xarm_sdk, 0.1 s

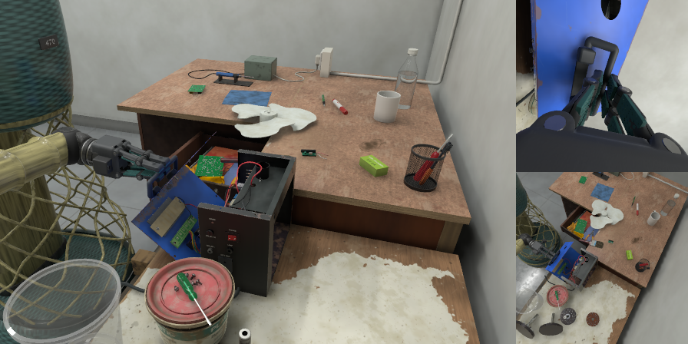R 565 -165 214, 100 0 -8, 8 0 100, 10. Camera 972 -818 639, -23 83 -50, 96 27 2
arm.set_servo_cartesian([565.2, -164.7, 214.3, 94.9, 0.1, 89.7])
arm.set_gripper_position(80)

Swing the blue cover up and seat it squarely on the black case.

arm.set_servo_cartesian([604.7, -165.5, 238.0, 100.0, 0.2, 89.8])
arm.set_gripper_position(0)
